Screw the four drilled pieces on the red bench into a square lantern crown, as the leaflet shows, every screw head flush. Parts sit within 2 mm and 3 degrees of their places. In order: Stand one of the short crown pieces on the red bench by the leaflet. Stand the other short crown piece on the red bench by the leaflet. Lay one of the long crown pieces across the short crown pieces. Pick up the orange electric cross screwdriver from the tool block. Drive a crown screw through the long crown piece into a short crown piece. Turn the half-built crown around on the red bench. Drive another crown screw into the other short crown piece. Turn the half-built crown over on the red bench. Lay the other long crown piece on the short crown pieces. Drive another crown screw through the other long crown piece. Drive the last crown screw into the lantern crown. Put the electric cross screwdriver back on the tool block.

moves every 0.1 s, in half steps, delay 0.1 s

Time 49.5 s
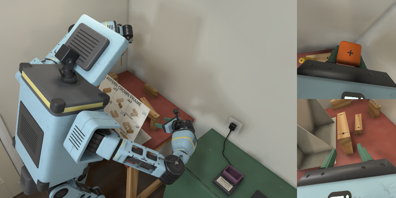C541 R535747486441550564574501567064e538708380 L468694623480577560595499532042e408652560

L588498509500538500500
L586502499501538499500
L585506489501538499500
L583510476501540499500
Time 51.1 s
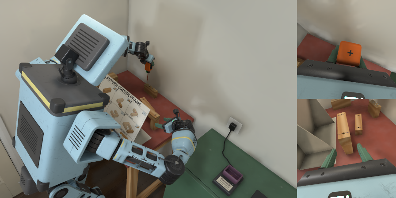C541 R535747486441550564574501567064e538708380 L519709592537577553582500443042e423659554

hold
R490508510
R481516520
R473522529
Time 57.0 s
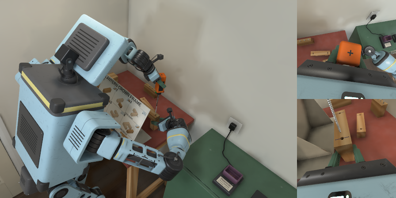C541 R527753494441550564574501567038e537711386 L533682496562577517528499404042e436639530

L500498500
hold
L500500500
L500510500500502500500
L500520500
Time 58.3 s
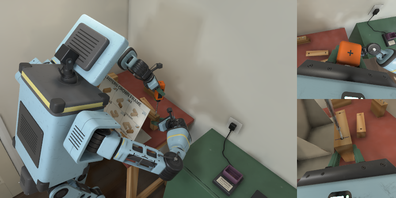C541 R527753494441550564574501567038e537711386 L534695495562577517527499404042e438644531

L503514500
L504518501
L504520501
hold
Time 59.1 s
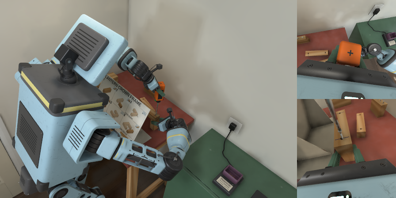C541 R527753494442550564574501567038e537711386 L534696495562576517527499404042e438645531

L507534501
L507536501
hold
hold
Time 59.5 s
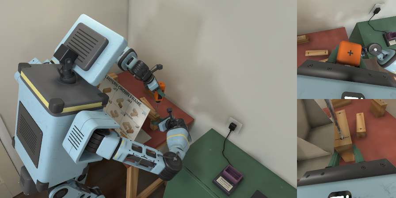C541 R527753494442550564574501567038e537711386 L534696495562577517527499404042e439645531

L507536504
hold
hold
L507536501
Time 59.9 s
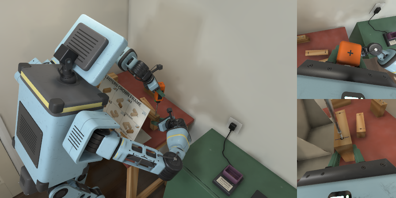C541 R527753494442550564574501567038e537711386 L534697495562577517527499404042e439645531

hold
L507536501
L509536503
hold
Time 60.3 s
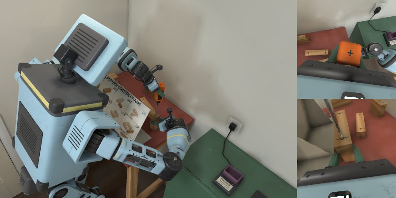C541 R527753494442550564575501567038e537711386 L534697495562577517527499404042e439646531

L509536503
hold
L509536503
hold
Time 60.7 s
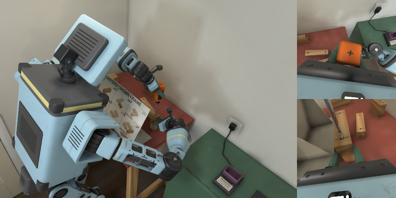C541 R527753494442550564575501567038e537711386 L534697495561577517527499404042e439646531

hold
hold
hold
hold
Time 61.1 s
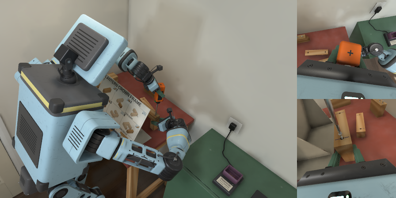C541 R527753494442550564575501566038e537711386 L534698495561577517528499404042e439646531

L507534501
hold
L507534501
L509534503
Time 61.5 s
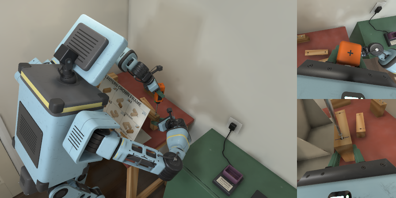C541 R527753494442550564575501566038e537711386 L534698495561577517528500404042e439646531

L509534503
L509534503
L507534501
L507536501
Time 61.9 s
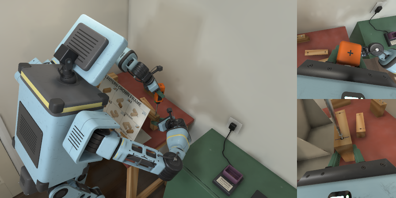C541 R527753494442550565575501566038e537711386 L534698495561577517528500404042e439646531

hold
hold
L509536503
hold
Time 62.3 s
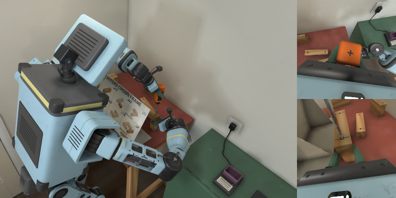C541 R527753494442550565575501566038e537711386 L534699495561577518528500404042e439646531

L509536503
hold
L507536501
L507536501
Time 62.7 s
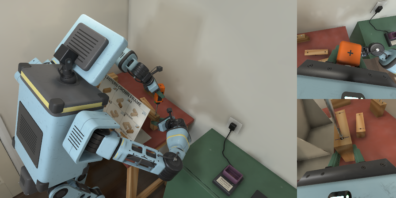C541 R527753494442550565575501566038e537711386 L534699495561577518528500404042e439646531

hold
hold
hold
L509534503
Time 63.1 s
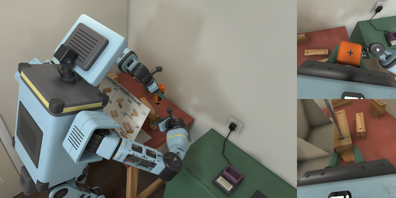C541 R527753494442550565575501566038e537711386 L534699495561577518528500404042e439647531

hold
hold
L507534501
hold
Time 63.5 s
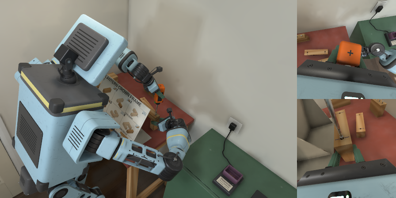C541 R527753494442550565575501566038e537711386 L534700495561577518528500404042e439647531

L507534501
L509534503
L509534503
L507536501
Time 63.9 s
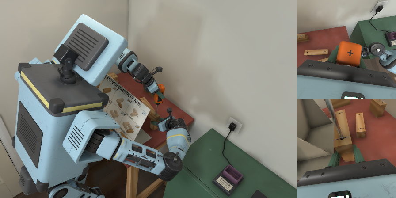C541 R527753494442550565575501566038e537711386 L534700495561577518528499404042e439647531

hold
hold
L509536503
hold
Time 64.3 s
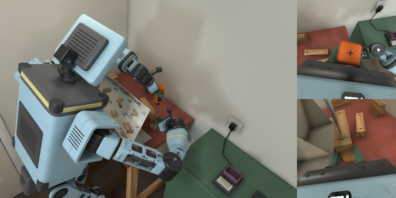C541 R527753494442550565575501566038e537711386 L534700495561577518528500404042e440647531

L507536501
L507536501
hold
L509538503
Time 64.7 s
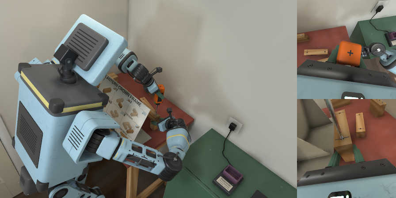C541 R527753494443550565575501566038e537711386 L534700495561577518528500404042e440647531

hold
hold
hold
L507536501
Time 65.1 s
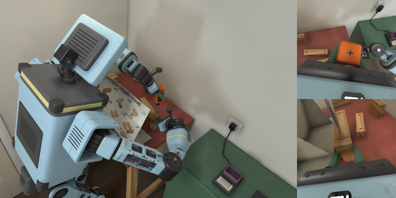C541 R527753494443550565575501566038e537711386 L534701495561577518528499404042e440647531

hold
hold
hold
hold
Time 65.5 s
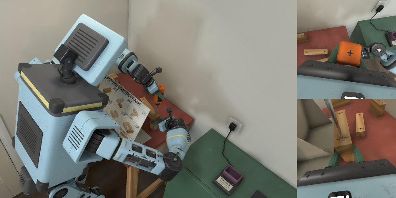C541 R527753494443550565575501566038e537711386 L534701495561577518529499404042e440647531

hold
hold
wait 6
L506508500500504497500
L502484504501502499500e493486502
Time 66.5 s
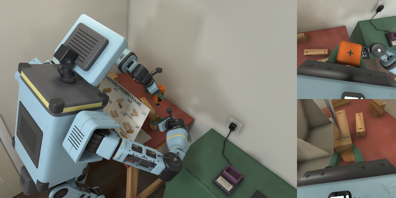C541 R527753494443550565576501566038e537711385 L534701495561577518529499404042e440647531

L484456523500496500500e478470509
L460438545499486499500e457458525
R497500500 L437452564500480500500e443462540
R499500501500502500526 L427466577500478500500e438468546
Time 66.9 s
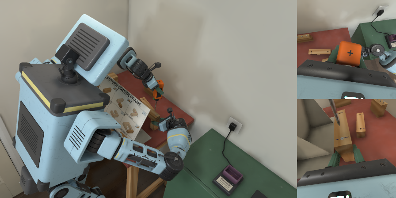C541 R527753494441550564574501568038e538711386 L530694500561577520533499406042e435642533

R501500501 L426474584499476501500e433474547
R500502500501500501500 L427478585499476501500e432480546
L426482584500476503500e432486543
L425476583501476501500e428484539
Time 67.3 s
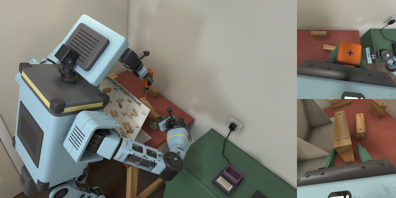C541 R527753494441549564574501567064e538711386 L513687519556577531550499413042e417635546

R499504499 L423478584500476500500e425488536
R501502496 L423476584500476500500e423490532
R511490486 L425478583500476503500e426494529
R525474474499502499500 L430478577501476501500e430496525
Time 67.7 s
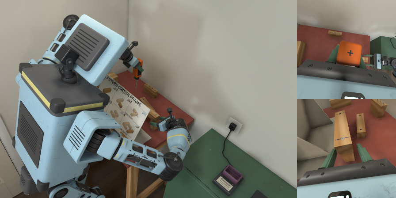C541 R527753494441549564574501567064e538710385 L496682537550577540564499423042e400634553

R536456462 L444482562500482500500
R536444457499502501500 L460490542500488500500
R525422471 L479492522500492500500
R510410487500502500500
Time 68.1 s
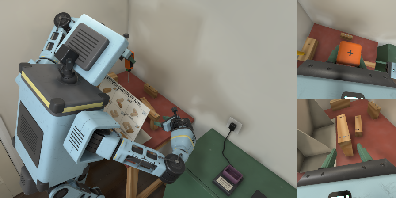C541 R535742486443550565575501566064e539704378 L486679549545577546573499431042e391634556

R503404497
R501404499 L500500500
R500402500
R500400500
